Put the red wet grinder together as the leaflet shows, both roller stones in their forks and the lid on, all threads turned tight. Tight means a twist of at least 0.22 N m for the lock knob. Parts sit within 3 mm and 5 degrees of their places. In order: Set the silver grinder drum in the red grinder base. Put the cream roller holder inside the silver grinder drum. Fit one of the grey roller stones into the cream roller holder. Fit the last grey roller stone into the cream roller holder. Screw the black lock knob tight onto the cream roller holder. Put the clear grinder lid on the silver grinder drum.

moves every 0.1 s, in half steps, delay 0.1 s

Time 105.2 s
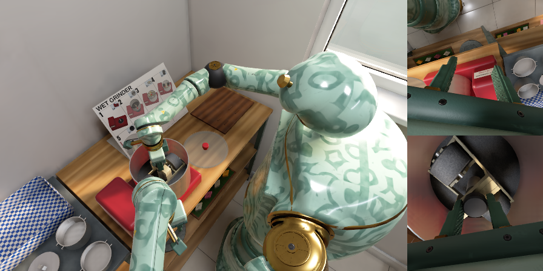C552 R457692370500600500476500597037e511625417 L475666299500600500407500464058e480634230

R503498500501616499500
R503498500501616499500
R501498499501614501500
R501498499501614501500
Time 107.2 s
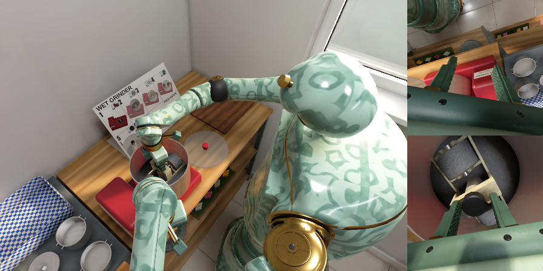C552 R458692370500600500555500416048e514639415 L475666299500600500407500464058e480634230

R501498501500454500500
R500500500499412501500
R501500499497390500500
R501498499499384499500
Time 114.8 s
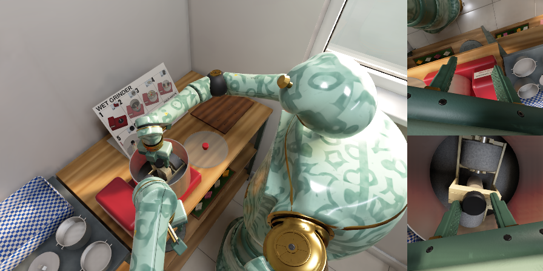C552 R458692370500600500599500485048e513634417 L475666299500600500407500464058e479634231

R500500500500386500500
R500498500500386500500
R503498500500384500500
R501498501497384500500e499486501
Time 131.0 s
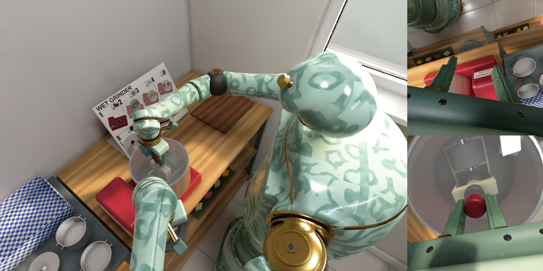C552 R457685370500600500575500434031e512633417 L475666299500600500407500464058e480634231

R500502500500500500527
hold
hold
hold
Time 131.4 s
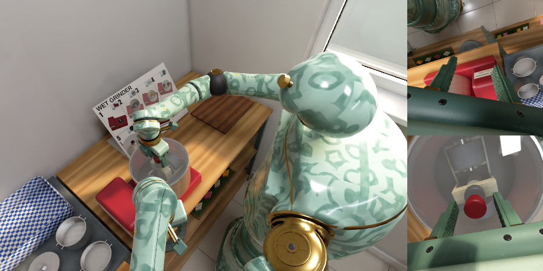C552 R457685370500600500575500434058e512633416 L475666299500600500407500464058e480634231

R501490499
R501472499
R503450500500500500503
R507434499
R523426493500500500520
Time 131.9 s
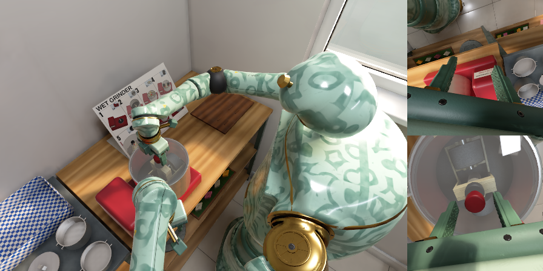C552 R457680370500600500575500434061e512630417 L475666299500600500407500464058e480634231

R546426483
R565434476500500500520
R571442474
R563454478500500500509
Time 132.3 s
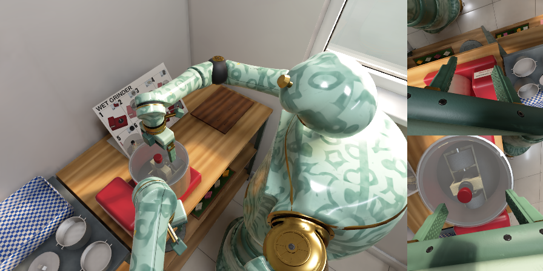C552 R466665366500600500575500434101e513622420 L475666299500600500407500464058e480634230

R548466484
R529480490
R513490496
R504498499500500497500
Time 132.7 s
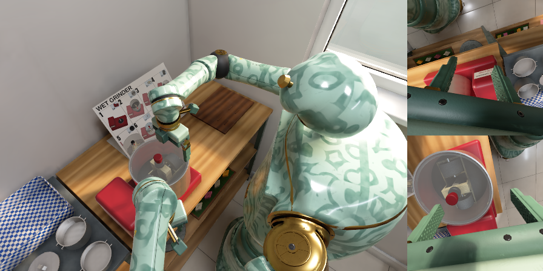C552 R475658363499600500575501434110e514618423 L475666299500600500407500464058e480634230

hold
hold
hold
hold
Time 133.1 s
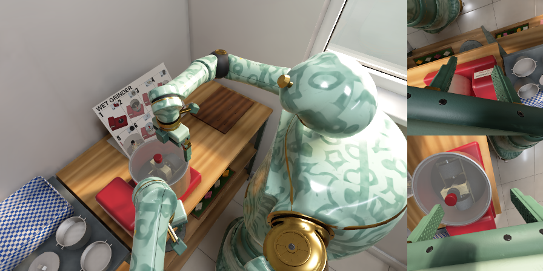C552 R476658363500600500575500434110e514618423 L475666299500600500407500464058e480634231

hold
hold
hold
hold
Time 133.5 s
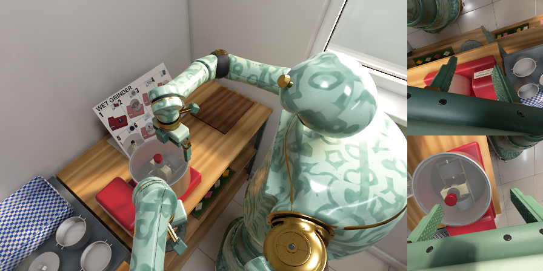C552 R476658363500600500575500434110e514618423 L475666299500600500407500464058e480634231

hold
hold
hold
hold
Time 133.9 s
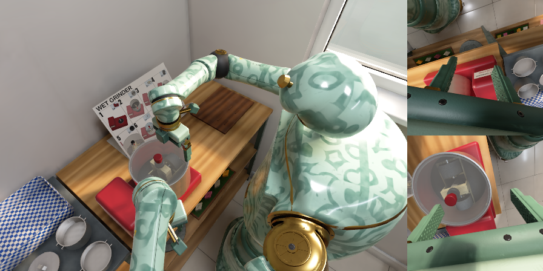C552 R476658363500600500575500434110e514618423 L475666299500600500407500464058e480634231

done
